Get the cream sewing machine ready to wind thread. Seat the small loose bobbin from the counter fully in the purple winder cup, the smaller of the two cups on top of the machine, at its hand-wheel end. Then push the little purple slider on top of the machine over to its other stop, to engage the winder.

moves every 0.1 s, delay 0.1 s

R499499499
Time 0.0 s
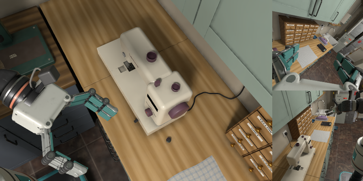C565 R480615274581541458465477409120e355547217

R500502497503504499500
R502508496508509498500
R505514495512515497500
R506519495515520496500
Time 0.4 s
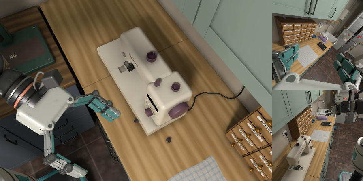C565 R481619273576543452452487413120e359545222

R507522495518524496500
R507524496519525495493
R508525497518526495500
R508526498518527495490
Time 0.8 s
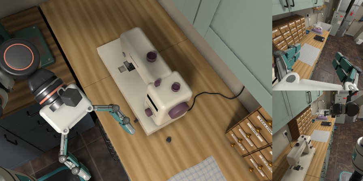C565 R484630272560552439424514437113e372541238

R509527499518527496500
R509528499517527496490
R509529500516528496500
R509531501516529496491
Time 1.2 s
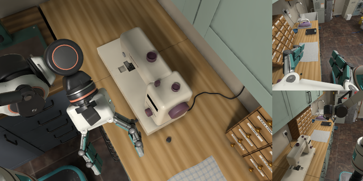C565 R489643272537565434407531480095e387541251

R510532502515529497500
R510534503514529497491
R511535504514529497500
R511534504514529498492
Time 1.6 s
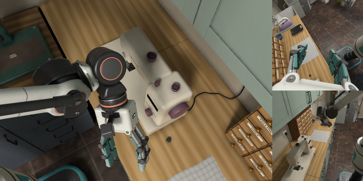C565 R493657273515576437410536523077e400544258

R511535504513530499500
R511536504512530499492
R511536505512530499500
R511536506512530500492
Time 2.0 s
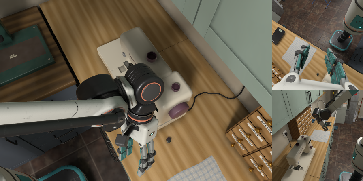C565 R499675276488588454436528571061e421552264

R512535506512530501500
R513535506511531501495
R513534507511531502500
R513533508511530503500
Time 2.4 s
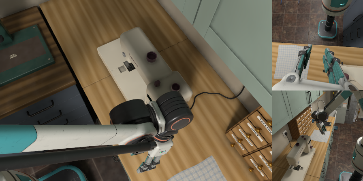C565 R504690279472593476470515594048e434558264

R514532508511530503500
R515532508511531504500
R515530509511531504500
R515529510510530505500
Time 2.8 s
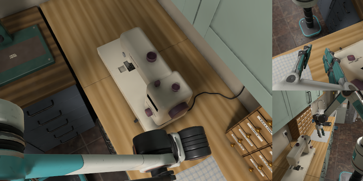C565 R512706283462592511522497597048e452572259

R515527511511530506500
R516526512511531506500
R516524513511530506500
R516522515511530507500
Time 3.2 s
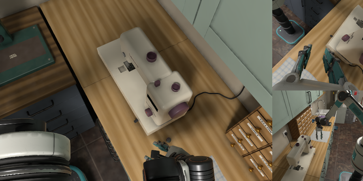C565 R519719289466584543564487576048e463584253

R516520516511530508500
R516518518511529508500
R516515520511529509500
R517513523511529509500
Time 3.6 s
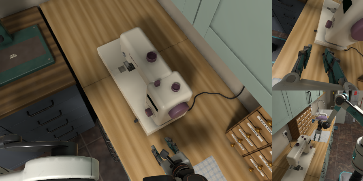C565 R527727296481571568592488538048e471596249

R516510522511526509500
R513507521510523508500
R510505517508518506500
R507503514506514504500
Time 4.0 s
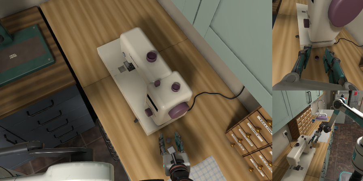C565 R533732305499558581600498503048e475604250

R503501509503508503500
R500499504501503501500
hold
hold
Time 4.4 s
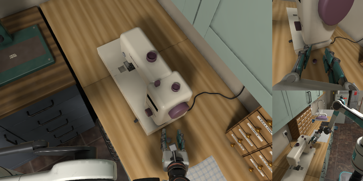C565 R535732307504556583600500495048e475606251

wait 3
R498497501
hold
R498498500
hold
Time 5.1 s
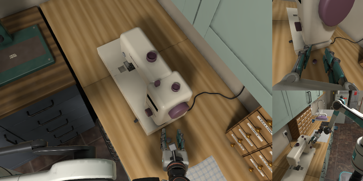C565 R534732307504556583600500495048e475605251

hold
hold
R499502500
R499505500e500508502
R499504500e500507501
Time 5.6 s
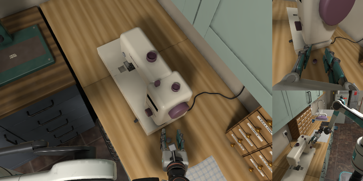C565 R534733307504556583600500495048e475606251

R498500500e499504501
hold
hold
hold
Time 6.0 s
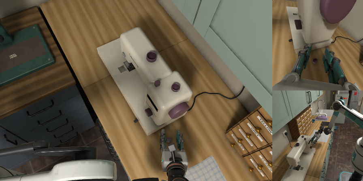C565 R534733307504556583600500495048e475607251

hold
R500508502
R501518503
R501520502
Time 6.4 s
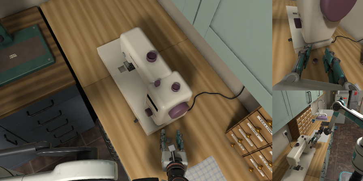C565 R534736308504556583600500495048e476608251

R500517500
R499513500
R498509500
R498504500
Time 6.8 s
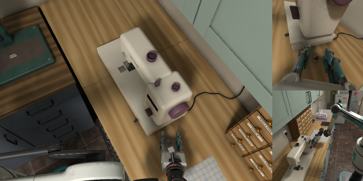C565 R535744308504556583600500495048e478617251

R499500500
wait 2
R499499500500500500488
R499499500500500500460
R499499500500500500460
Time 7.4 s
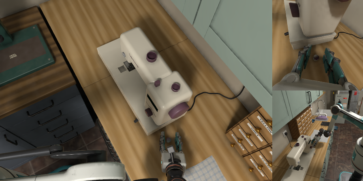C565 R535745308504556583600500495047e479617251

R499499500500500500460
R499499500500500500465
hold
hold
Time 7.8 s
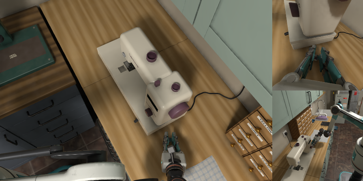C565 R535745308503556583600501495019e479618251

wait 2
R499487499
R499475498499501500500
R495465493499503500500
R491460488499505500500
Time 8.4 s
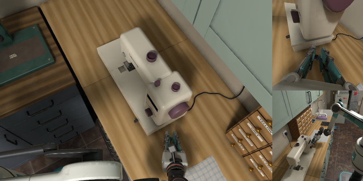C565 R535736306505557582600501493019e476608251

R486457483499507501500
R483456481499509501500
R481455484499511501500
R481454491499513501500
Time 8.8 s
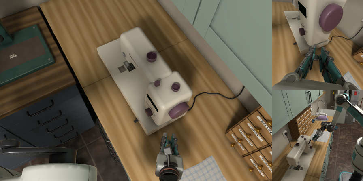C565 R528717299515558580598502480019e465588247

R483453498499514501500
R485452505500514500500
R487451512501513500500
R489452516501513500500
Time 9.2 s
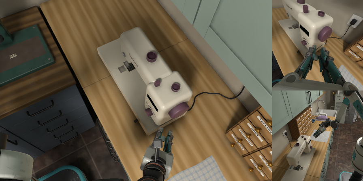C565 R522696300530560574592503460019e447567249

R491454521501513499500
R492456525501513498500
R494460531501513498500
R497465534501513498500
